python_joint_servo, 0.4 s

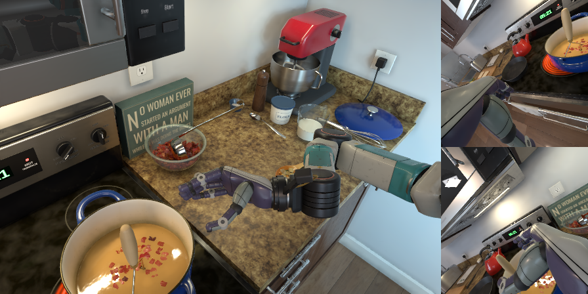R joints 54 59 -44 139 9 -77 145, 543 -184 281, 80 56 -22, 59 -81 8, 75, tips 15 3 122, 21 93 122, 4 92 123, -12 93 120, -28 92 103. L joints 91 48 -64 120 67 -99 64, 499 147 235, 0 0 -100, -100 0 0, 93, tips 15 10 122, 21 -103 119, 4 -105 123, -13 -106 119, -28 -102 98. Torso joints 421. Camera 529 176 713, -4 -77 -63, -100 -1 6
right.servo_j([0.945, 1.033, -0.775, 2.423, 0.152, -1.352, 2.528])
right.gripper.move(0.075)
right.move_thumb(0.015, 0.003, 0.122)
right.move_index(0.021, 0.093, 0.122)
right.move_middle(0.004, 0.092, 0.123)
right.move_ring(-0.012, 0.093, 0.120)
right.move_little(-0.028, 0.092, 0.103)
left.servo_j([1.594, 0.839, -1.109, 2.093, 1.162, -1.722, 1.120])
left.gripper.move(0.093)
left.move_thumb(0.015, 0.010, 0.122)
left.move_index(0.021, -0.103, 0.119)
left.move_middle(0.004, -0.105, 0.123)
left.move_ring(-0.013, -0.106, 0.119)
left.move_little(-0.028, -0.102, 0.098)
torso.move(0.421)

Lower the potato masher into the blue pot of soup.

right.servo_j([0.946, 1.032, -0.773, 2.426, 0.156, -1.351, 2.526])
right.move_thumb(0.015, 0.002, 0.122)
right.move_index(0.021, 0.092, 0.122)
right.move_middle(0.004, 0.093, 0.123)
right.move_ring(-0.012, 0.092, 0.120)
right.move_little(-0.028, 0.092, 0.104)
left.servo_j([1.594, 0.840, -1.108, 2.093, 1.162, -1.723, 1.121])
